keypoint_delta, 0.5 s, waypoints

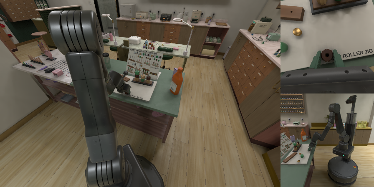R -104 560 623, 23 87 45, 89 0 -45, 33. Base. Head -32 43. Camera 594, 0 68 73, 100 0 0

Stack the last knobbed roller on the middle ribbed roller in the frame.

R501479502529499485471499514 B500500500 E501500
